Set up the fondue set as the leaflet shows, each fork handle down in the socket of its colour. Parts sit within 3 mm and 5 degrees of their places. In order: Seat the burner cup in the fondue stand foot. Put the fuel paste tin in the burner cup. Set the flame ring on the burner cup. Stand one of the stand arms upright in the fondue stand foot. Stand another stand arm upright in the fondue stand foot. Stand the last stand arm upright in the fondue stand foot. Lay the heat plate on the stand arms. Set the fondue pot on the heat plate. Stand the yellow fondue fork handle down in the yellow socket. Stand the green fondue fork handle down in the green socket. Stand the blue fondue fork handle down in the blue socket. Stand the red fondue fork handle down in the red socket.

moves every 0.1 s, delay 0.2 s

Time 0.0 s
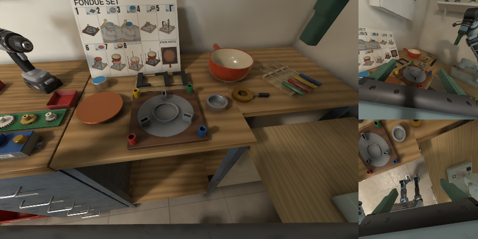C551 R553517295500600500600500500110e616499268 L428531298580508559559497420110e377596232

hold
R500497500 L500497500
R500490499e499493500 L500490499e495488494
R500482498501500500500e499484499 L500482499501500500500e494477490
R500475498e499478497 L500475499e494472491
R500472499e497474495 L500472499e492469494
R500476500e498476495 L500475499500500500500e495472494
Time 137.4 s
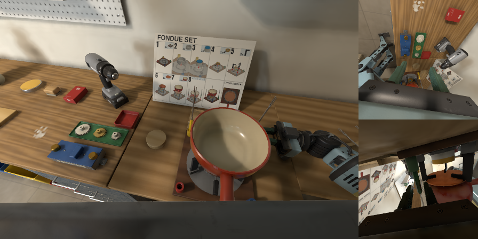C551 R565602319402502521479499402028e637582234 L376543315542589519523469592058e357541243

R543518509493503484503
R544516509493504483500
R545513509492504483500
R546510509492505484500
R546507509492506484500
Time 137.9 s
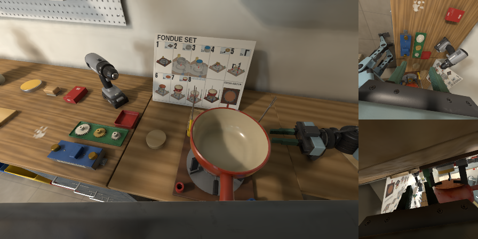C551 R589611322408529525472495404031e642572235 L376543315542589519523469592058e357541243

R547505508492506484500
R547501508492507485500
R547499506492509485500
R547497505492510486503
R548495503492510487500
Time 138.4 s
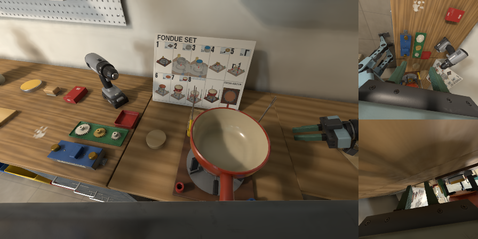C551 R615615327424558527460490409031e644564238 L376543315542589519523469592058e357541243

R547493502492511487500
R546491500491512488500
R545491497491512489500
R544490495492513489500
R542490492492513489500
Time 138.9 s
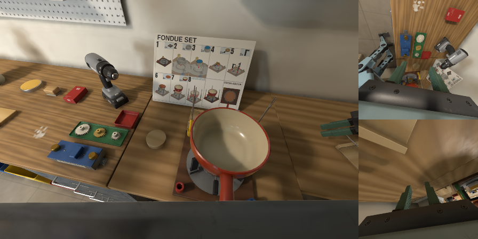C551 R641611328447579529439488421034e644558240 L376543315542589519523469592058e357541243

R541490490492514490500
R540491488492514491500
R539491485492514491500
R537493482491514492500
R535494479491514492500
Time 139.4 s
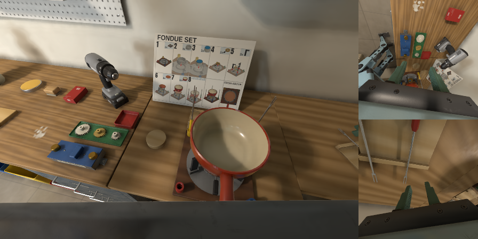C551 R665606323470592527420491441034e645554241 L376543315542589519523469592058e357541243

R533496477490514492500
R531499474490514493500
R530502472490514493500
R527503471490512494500
R522504474490511495500
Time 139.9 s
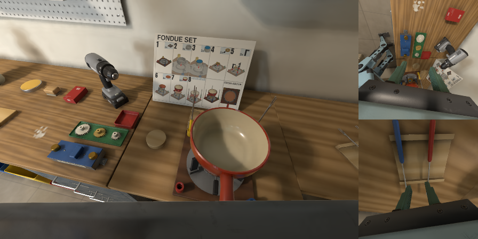C551 R684603311490598515406495467034e646551240 L376543315542589519523469592058e357541243

R515504480492508496500
R510503487495505497500
R505502492
hold
R500500500
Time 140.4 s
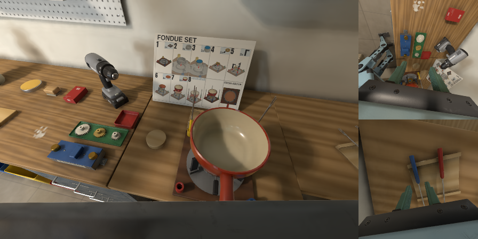C551 R695605298500600500401500485034e646550239 L376543315542589519523469592058e357541243

hold
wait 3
R500500501
hold
hold
hold
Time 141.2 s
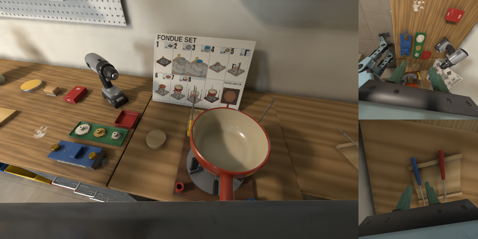C551 R695605298501600500401501485034e646550239 L376543315542589519523469592058e357541243

R500510501499500500500
R499520501
R499524501499499500500
R501522500
R500521501
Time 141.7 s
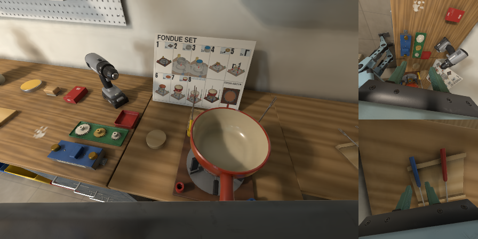C551 R695611298501600499401500485034e645552240 L376543315542589519523469592058e357541243

R500518500
R500516500
R500513500
R500508500
hold
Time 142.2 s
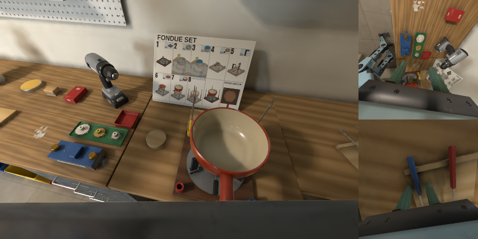C551 R695621299501600498401500484034e644556242 L376543315542589519523469592058e357541243

hold
R500499500500500500466
hold
hold
hold
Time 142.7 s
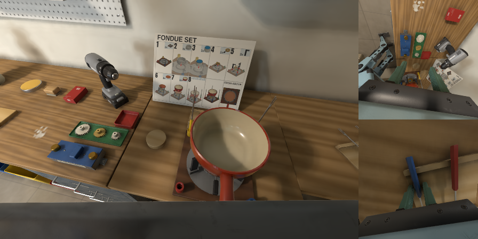C551 R695622298501600498401500484017e644557242 L376543315542589519523469592058e357541243

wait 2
R500489500
R499477502501499500500
R493470511505497502500
R485470521508493504500
R477475525509489505500
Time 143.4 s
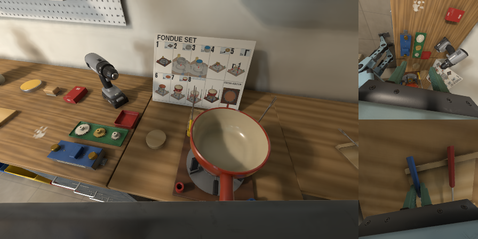C551 R695617299501600499401501483012e645554241 L376543315542589519523469592058e357541243

R470484526509487506500
R465491523507485506500
R463495520506484507500
R461498516506484507500
R460499513505484507500
